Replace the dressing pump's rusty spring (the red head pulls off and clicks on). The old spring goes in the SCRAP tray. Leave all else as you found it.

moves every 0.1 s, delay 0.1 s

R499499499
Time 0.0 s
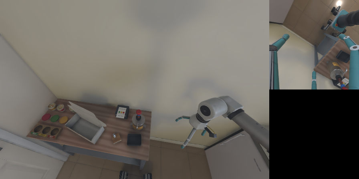C547 R581669312500600500400500508175t500404700i583548700m417548700e621596232

B499500504
B496502514
B491503527
B487505540
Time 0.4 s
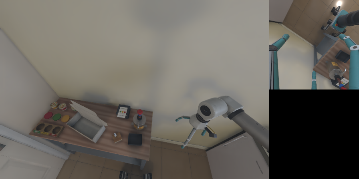C547 R581669312499600500400500508175t500404700i583548700m417548700e620597231

B483506551
B480507561
B478507568
B476507573
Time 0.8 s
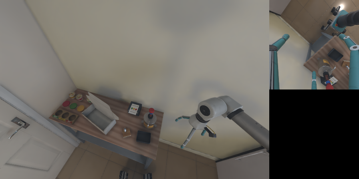C547 R580669312500600500400500507175t500404700i583548700m417548700e621596230

B475508576
B476508575
B477507572
B479506567
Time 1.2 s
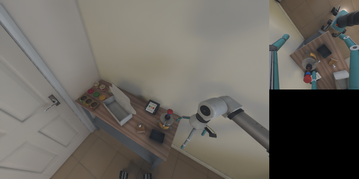C547 R581669312500600500400500507175t500404700i583548700m417548700e622596230

B481506559
B484506548
B488505537
B493503524
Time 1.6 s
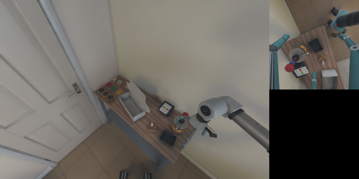C547 R582669312500600500400500508175t500404700i583548700m417548700e622597231

B497501510
hold
hold
hold
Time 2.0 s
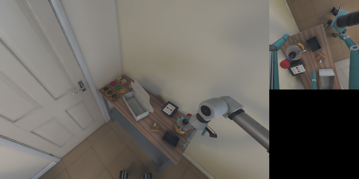C547 R582669312500600500400500508175t500404700i583548700m417548700e621597232

hold
R497498499
hold
hold
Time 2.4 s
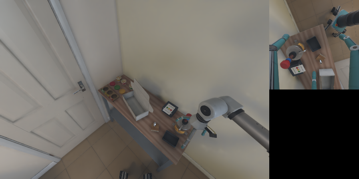C547 R581669312500600500400500508175t500404700i583548700m417548700e621597232

hold
R503499506t500505500i496498500m504498500
R507499514t500510500i491495500m509495500
R512499522t500512500i490494500m510494500
R515499527t500511500i491495500m509495500
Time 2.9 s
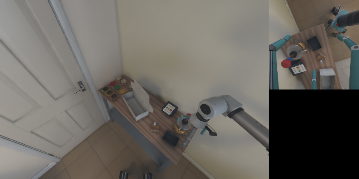C547 R582669315500600500400500508162t500412700i576544700m424544700e620596234

R516498529t500511500i491495500m509495500
R517497530t500511500i491495500m509495500
R517497531t500511500i491495500m509495500
R517497531t500511500i491494500m509494500
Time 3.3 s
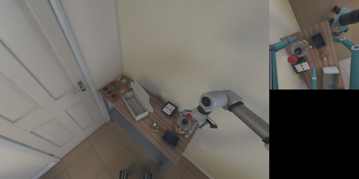C547 R588669324500600499400500507134t500428700i564537700m436537700e619595239

R517497531t500511500i490494500m510494500
R517497530t500511500i490494500m510494500
R517497530t500511500i490495500m510495500
R517499530t500511500i490495500m510495500
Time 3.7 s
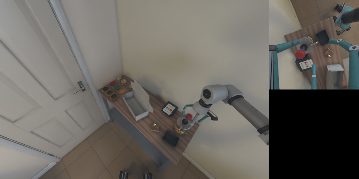C547 R594668334500600499400500507104t500443700i551529700m449529700e617594247

R517501530t500512500i490494500m510494500
R516505529t500512500i490494500m510494500e499509526
R515512526t500511500i490494500m510494500
R512519522t500505500i496497500m504497500
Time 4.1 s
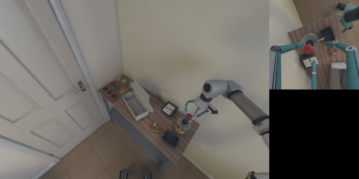C547 R599669344500600499400500507074t500458700i538522700m462522700e615595254

R508524515t500503500i495497500m505497500
R504526508t500504499i495497499m505497499
R501525502t500513498i485492497m515492497
R499522499t500503499i497498499m503498499
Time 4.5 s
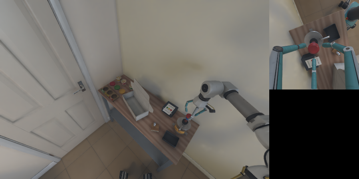C547 R602677348500600499400500507058t500465699i531518699m469518699e615598260

R499514499t500496501i503502501m497502501
R498507499
hold
Rt500499500i501501500m499501500
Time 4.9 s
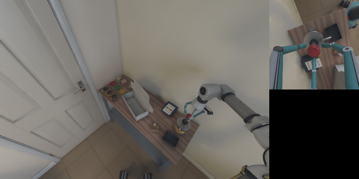C547 R602682349500600500400500508058t500464700i531518699m469518699e616600260

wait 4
R499498498
R498497498
hold
hold
hold
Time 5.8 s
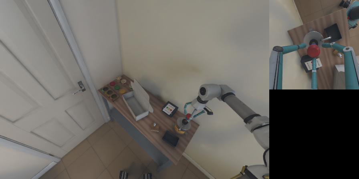C547 R602682348500600500400500508059t500464700i531518699m469518699e616600260

Rt500502500i499499500m501499500
Rt500507500i494496500m506496500
Rt500512500i490494500m510494500
Rt500506500i495497500m505497500
Rt500506498i493496498m507496498
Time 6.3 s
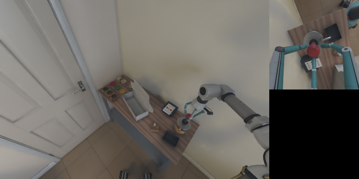C547 R602682348500600500400500508045t500471700i525515699m475515699e616600260

Rt500513496i485491495m516490495
Rt500521494i475486491m526485491
Rt500521494i475485491m527484490
hold
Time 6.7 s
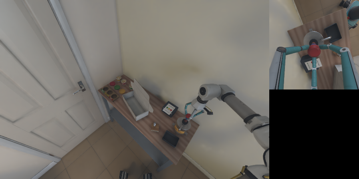C547 R602682348500600500400500508037t500476699i521512698m478513699e616600260

hold
R499495498
R499492498
R498488498
R498483499
R497480499
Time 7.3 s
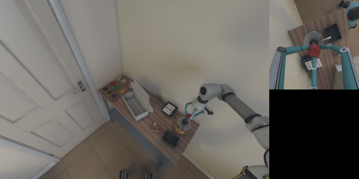C547 R602681348500600499400500508037t500476699i521512699m478513699e616599259

R497480498
R498486498t500519494i475486490m525483490
R499488500
hold
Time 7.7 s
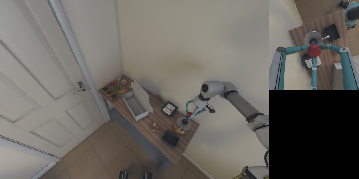C547 R602675348500600500400500507036t500476698i521512698m478513699e615598259

R499494499
hold
hold
hold
R495492500
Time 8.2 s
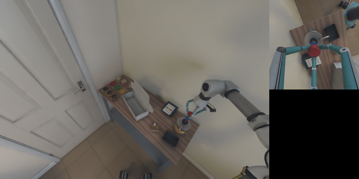C547 R602674348500600500400500508036t500476698i521512698m478513699e614597259

R490488503500499500500
R478496509500497500500e497505514
R466511515500494500500e498511523
R458530519500493500500e497515530
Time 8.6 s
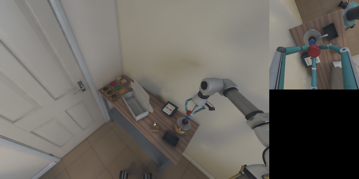C547 R598672350500600500400500506036t500476698i521512698m478513699e613596261

R455544521500493500500e498520534
R455554519500493500500e499524535
R458560518501493500500e499527536
R462564516501494500500e501533535
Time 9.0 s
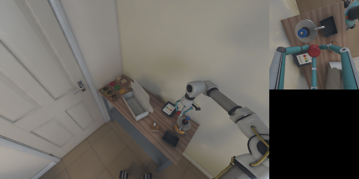C547 R585686357500600499400500498036t500476698i521512698m478513699e612601271

R466567514501495501500m527484490e500533534
R471569512501496501500e498533533
R475571510501496501500e496531531
R481572507e495530529
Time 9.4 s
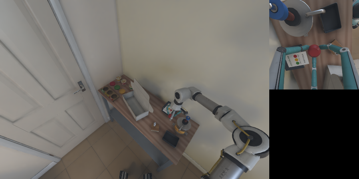C547 R575707361500600499400500492036t500476698i521512698m478513699e611610281

R486570504e496530526
R492561502e498527520
R496549500e500524515
R498534499
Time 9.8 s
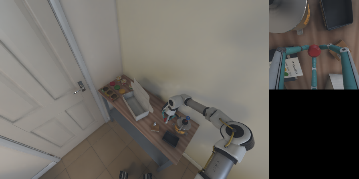C547 R571729363500600499400500491036t500476698i521512698m478513699e609618290

R499522499
R499511499
hold
hold
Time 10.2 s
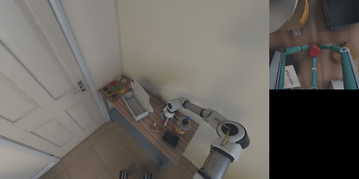C547 R571737363500600500400500491036t500476698i521512698m478513699e609623292

hold
Rt500514496i481490493m520488493
Rt500505499i493496498m507496498
Rt500499500i501500500m499500500
Rt500499500i501501500m499501500
Rt500499500i501501500m499501500
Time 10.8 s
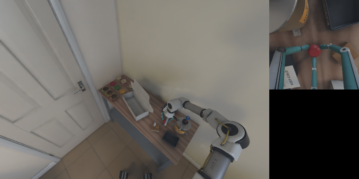C547 R571737363500600500400500491040t500474699i522513699m476514699e609623293

Rt500498500i502501500m498501500
Rt500494500i505503500m495502500
R499499499t500492500i507504500m494503500
Rt500493501i506503501
hold
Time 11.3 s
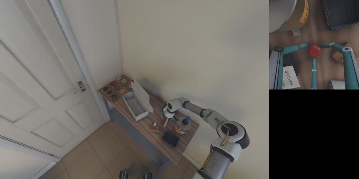C547 R571737363500600500400500491054t500466699i529517699m471517699e609623293

Rm499501500
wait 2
R499489499t500505500i495498500m504498501
R499477499
R500459498t500505500i496498500m504497500
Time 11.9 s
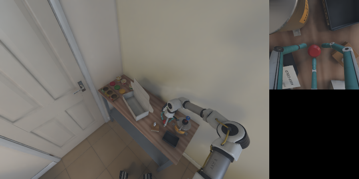C547 R571736363500600500400500491053t500467700i528517700m471517700e609623292

R501446497t500505499i495497499m505497499
R504436496t500512497i486491496m514492496e505479481
R508432494t500500501i500499500m500499500e506480479
R513431492t500496501i505503501m496502501e508481476
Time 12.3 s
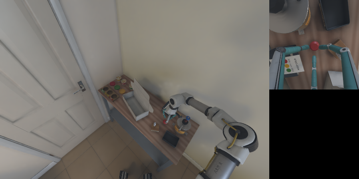C547 R572720363500600500400500490030t500477698i518510697m482511697e609616288

R517431490m493504502e508482476
R522432488e510484474
R526435486e511486473
R532439483e512489472
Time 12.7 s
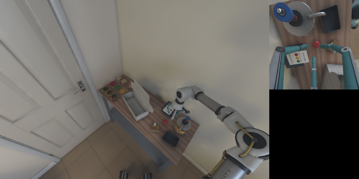C547 R578698360499600500400499491045t500471699i525515699m475514699e612610280

R537443480e513492471
R542450478e516496470
R545459476e518501470
R544476477
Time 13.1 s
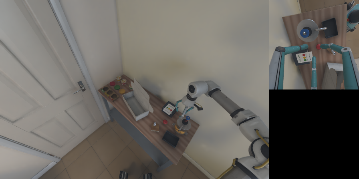C547 R590681354499600500400499490045t500471699i525515699m475514699e616606270

R538494480
R526513486
R514525492
R505528496
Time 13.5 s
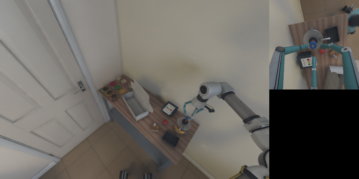C547 R601680349499600500400499491046t500471699i525515699m475514699e622608262

R501525498
R499516498
hold
hold
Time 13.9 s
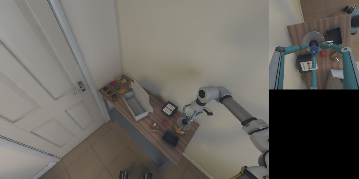C547 R602687348500600500400500490046t500471699i525515699m475514699e623611261

R498500499
hold
hold
Rt500502500i498499500m502499500
Rt500508500i494496500m507496500
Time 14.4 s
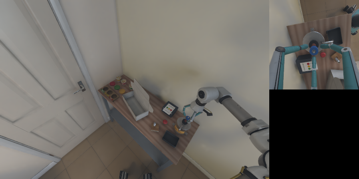C547 R602688348500600500400500491046t500471699i525515699m475514699e624611261

Rt500511500i491494500m510494500
Rt500510500i491494500m509495500
Rt500503499i496498499m505497498
Rt500506497i492496497m509495496
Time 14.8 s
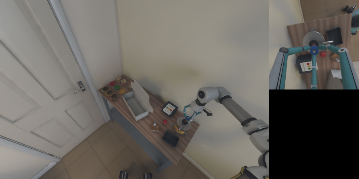C547 R602688348500600500400500491026t500481700i517510699m483510700e624611261

hold
hold
Rt500505499
hold
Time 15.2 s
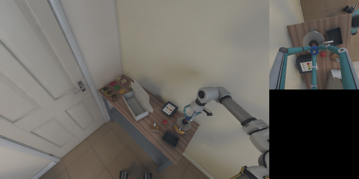C547 R602688348500600500400500491024t500482698i517509699m484509699e624611261

hold
R499488499
R499478498
R497472496
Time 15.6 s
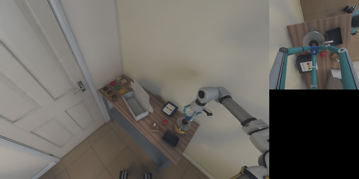C547 R602687348500600500400500491024t500481698i517509699m484509699e624611261

R494474490e500496495
R487487477e507502485
R479502463e515509476
R473518451e520515469
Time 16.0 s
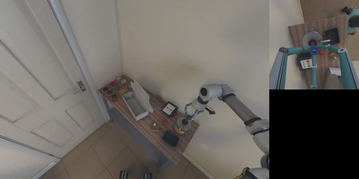C547 R601680346500600500400500491024t500481698i517509699m484509699e623609259

R469528445e522521467
R469536443e522526469
R469540444499499500500e521529472
R469543446i492495498m508495498
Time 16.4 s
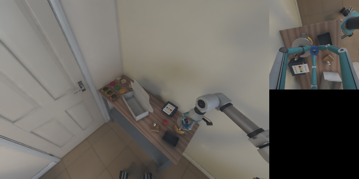C547 R593688331500600500400500491024t500481698i517509699m484509699e630614249

R470546447
R471549449
R472551451
R474554455e515537488
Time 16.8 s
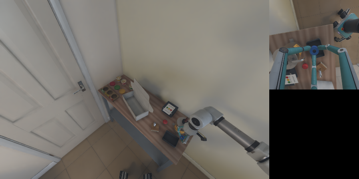C547 R584702314500600500401500490024t500481698i517509699m484509699e635622242

R476557459
R481561467
R486562475
R491555485
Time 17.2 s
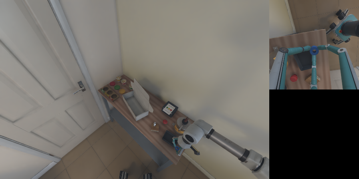C547 R576720301500600500401500490024t500481699i517509699m484509699e638631240

R494546492t500506499i491495497
R497532496t500507498i490494496m510494496
R498521498t500505499i493496497m507496498
R499511499
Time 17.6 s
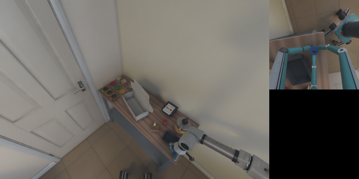C547 R574736297500600499401500490024t500481699i516509699m484509699e638633244

hold
hold
hold
Rt500504499i495497498m506497498
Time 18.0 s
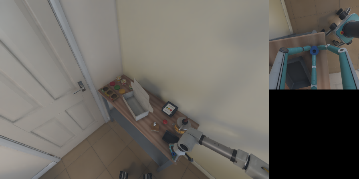C547 R575739297500600500401500490024t500481699i516509698m484509699e638633246

Rt500501500i498499500m502499500
Rt500499500i501500500m499500500
Rt500499500i501501500m499501500
Rt500498500i501501500m498501500
Rt500497500i502501500m498501500
Rt500494500i505503500m494503500
Rt500493500i506504500m493504500
hold
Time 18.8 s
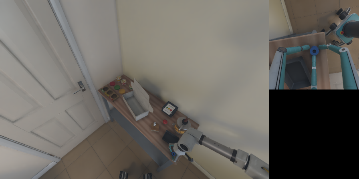C547 R575740297500600500401500490037t500475699i521512699m478512699e638633246

Ri503502501
Rm499501500
hold
Rt500499500
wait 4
R498500500
hold
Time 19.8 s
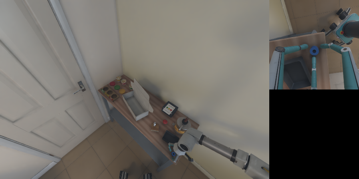C547 R575739297500600500401500490046t500470699i526515700m474514699e638633246

hold
hold
hold
R499488500t500504500i495498500m504498500
R499476500
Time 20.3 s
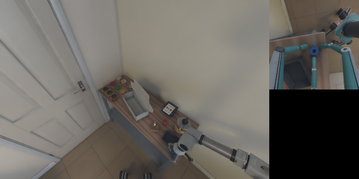C547 R574740297500600500401500490046t500470699i525515700m474514699e638633246

R501458504t500504500i496498500m504498500
R503445508t500503500i495497499m505498499e503502481
R507437516t500513497i484490495m516491495e501496484
R511435522t500502500i497498499m503498499
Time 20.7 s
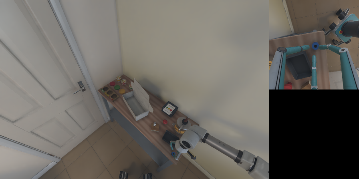C547 R575727299500600500401500490031t500477699i518511699m481511699e639632242

R515437529t500497501i506503502m495502502
R518440535m491505503
R520443540
R522446543
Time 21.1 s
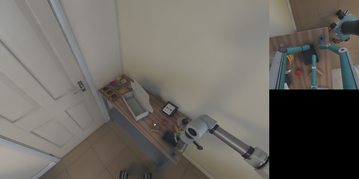C547 R581708308500600500401500490033t500477699i520511700m480511699e637626240

R524449546
R525452548e486477519
R526455550e485479523
R527459552
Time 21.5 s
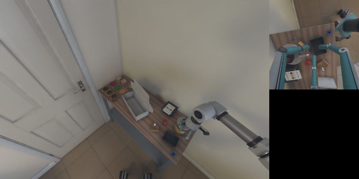C547 R588692323500600499401499490034t500477699i520512700m480512699e632617245

R528463553
R527469553
R524479547
R520491539
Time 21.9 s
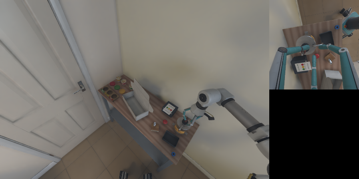C547 R597681340499600499401499490034t500477699i520512700m480512699e626610254

R513507525
R507520513
R502530504e507515505
R500534500
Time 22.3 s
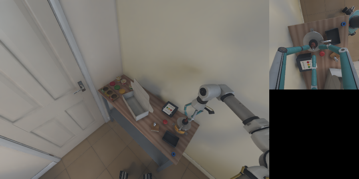C547 R602684348500600499401500490034t500477699i520512700m480512699e622609261

R499532499
R499526499
R498516499
hold
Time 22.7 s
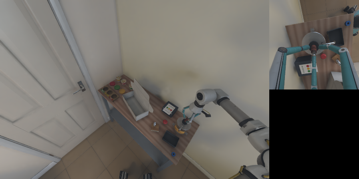C547 R602693348500600499401500490034t500477699i520512700m480512699e624612262

hold
R499500499
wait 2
Rt500505500i494497500m505498500
Rt500511500i490494500m509495500
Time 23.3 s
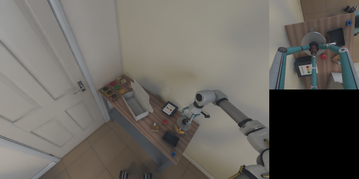C547 R602695348500600500401500490034t500477699i520512700m480512699e624613262

Rt500511500i490494500m510494500
Rt500503499i495497498m504497499
Rt500505498i491495496m508495497
hold
